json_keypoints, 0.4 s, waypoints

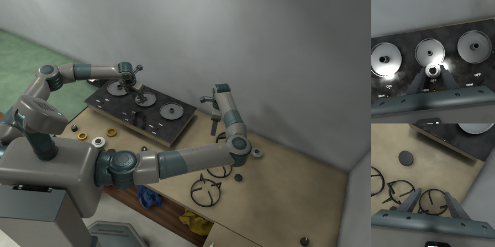R 542 -595 991, 0 1 -100, 99 -17 0, 79. L 687 -161 1015, 26 -13 -96, -43 -90 0, 47. Base. Camera -449 -463 2116, 66 2 -75, 7 -100 4
{"right": {"points": [541.3, -595.9, 1110.7, 493.0, -586.8, 990.6, 590.5, -603.4, 990.8]}, "left": {"points": [655.5, -145.3, 1130.2, 672.4, -191.2, 1015.6, 701.2, -130.2, 1015.3]}, "base": [0.0, 0.0, 0.000]}

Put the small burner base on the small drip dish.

{"right": {"points": [511.1, -714.1, 1097.8, 458.7, -705.0, 978.0, 563.1, -722.8, 977.7]}, "left": {"points": [712.7, -164.8, 1118.3, 733.6, -206.6, 1004.1, 758.1, -154.5, 1004.0]}, "base": [-0.1, 0.1, 0.000]}
